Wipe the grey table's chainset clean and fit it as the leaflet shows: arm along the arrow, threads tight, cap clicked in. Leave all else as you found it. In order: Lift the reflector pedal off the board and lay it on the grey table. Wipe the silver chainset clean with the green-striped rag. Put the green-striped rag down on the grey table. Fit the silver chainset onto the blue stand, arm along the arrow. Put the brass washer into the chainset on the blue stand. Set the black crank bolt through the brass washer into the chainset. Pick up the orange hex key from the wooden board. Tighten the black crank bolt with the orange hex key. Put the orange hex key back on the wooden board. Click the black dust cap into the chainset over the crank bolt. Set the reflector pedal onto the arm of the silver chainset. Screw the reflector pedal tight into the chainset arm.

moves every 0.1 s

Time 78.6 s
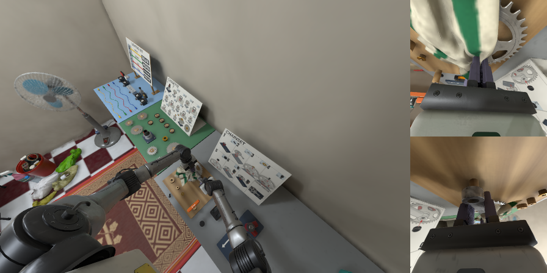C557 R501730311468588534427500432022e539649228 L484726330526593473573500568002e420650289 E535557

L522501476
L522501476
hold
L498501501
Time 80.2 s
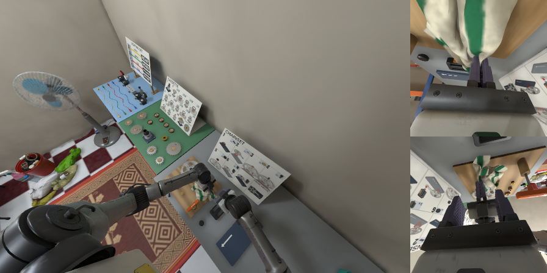C557 R525700285469588534426500432060e574653197 L511724302526593473573500568002e430658276 E535557

L470504531
L467505534
L470504532
L470504531
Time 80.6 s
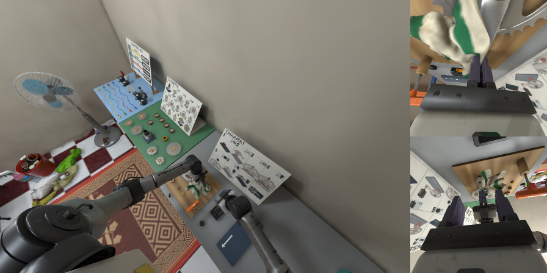C557 R525700285468588534427500432060e575652196 L498725316526593473573500568002e424655282 E535557

L486503514e497498503
L511501487
L528500469
L531499466
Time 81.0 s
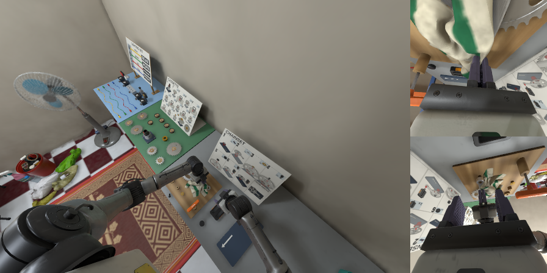C557 R525700286468588534427500432060e575652196 L503725310526593473573500568002e426656280 E535557

L529500467
L529500467
L512501485
L488503511
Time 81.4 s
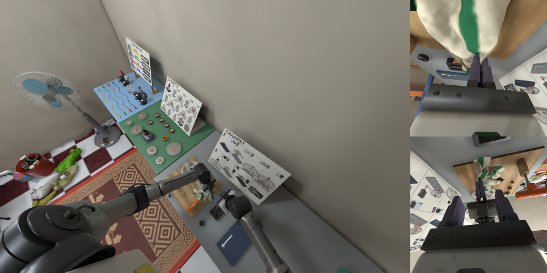C557 R525700285468588534427500432060e575652196 L511724302526593473573500568002e430658276 E535557

L471504530
L467505534
L469504532e488494512
L470504532
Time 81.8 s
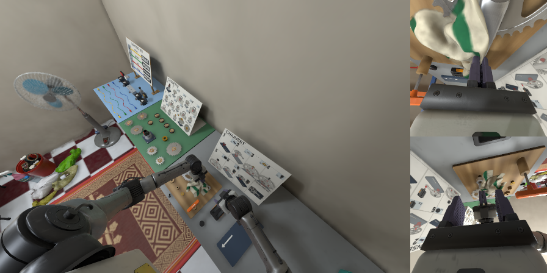C557 R525700286468588534427500432060e575652196 L497725316526593473573500568002e425655281 E535557

R500500500 L478504523
L489503510
hold
hold
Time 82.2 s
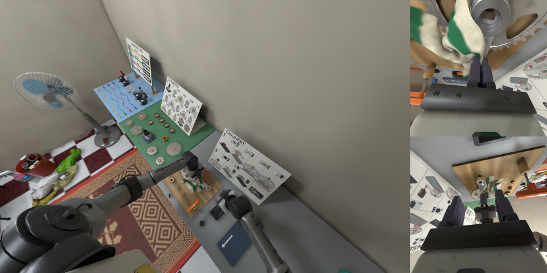C557 R525700286468588534427500432060e575652196 L493726320526593473573500568002e423654284 E535557

L499502500
L499491500
L499473500
L496459503
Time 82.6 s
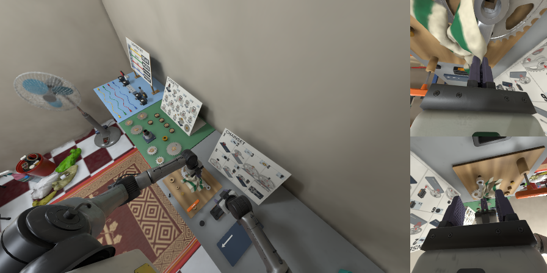C557 R525700286468588534427500432060e575652196 L493718320526593473573499568002e420653284 E535557

L492456508
Re507496504 L491466508
Re515490509 L495484504
Re519486512
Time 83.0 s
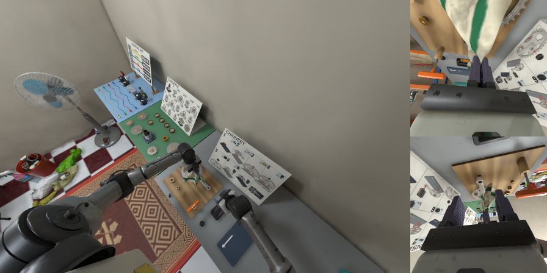C557 R525700286468588535427500432060e578650198 L490706322526593473573500568002e414650287 E535557

Re519485513 L501500500
R499500501e517485515 L499499502
R491497509494500495500e501488531 L489486510
R482493520486500488500 L476469521
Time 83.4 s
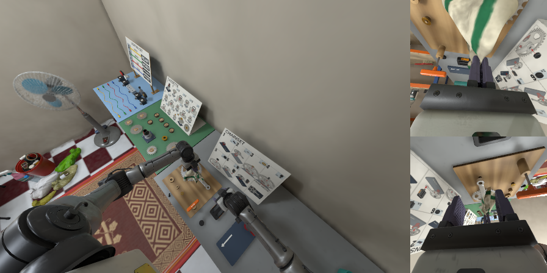C558 R523700288474592529426500432060e583644207 L487702325526593473573500568002e412649288 E535557

R473490529482499484500 L466460530
R473490530482499483500 L464459532e476481515
R475489527482500483500 L465460530
R475488526482500483500 L465461529
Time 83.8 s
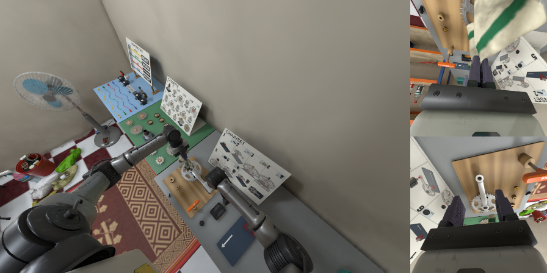C557 R512695300498600502427500432060e566639233 L472684338526593473573500568002e401640295 E535557

R475488526483500484500e443471554 L466462529
R477489524484500485500e440467546 L469465527
R484491518488500488500 L477474520
R491495508494500494500 L489487510
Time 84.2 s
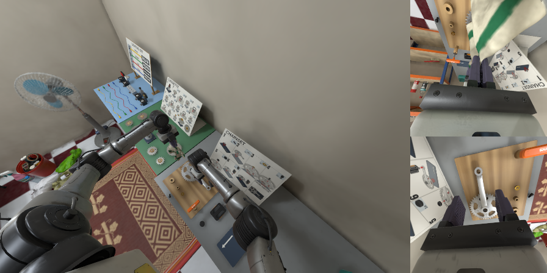C557 R503691310517597481427500432060e541626252 L460671349526593473573500568002e394631300 E535557

hold
hold
hold
hold
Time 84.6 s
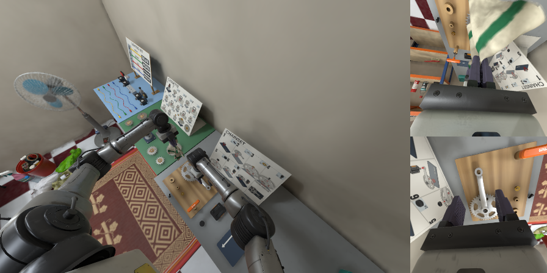C557 R503691309518597481427500432060e539626253 L460671349526593473573500568002e393630300 E535557

hold
hold
L499500500
hold
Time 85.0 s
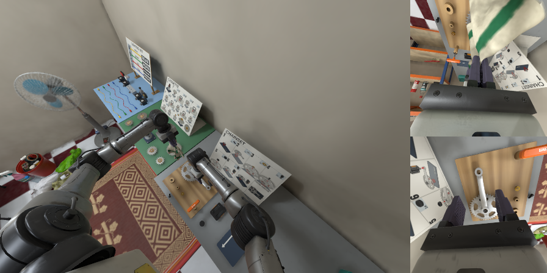C557 R503691309518597481427500432060e539626253 L460671349526593473573500568002e393630300 E535557

hold
hold
hold
hold
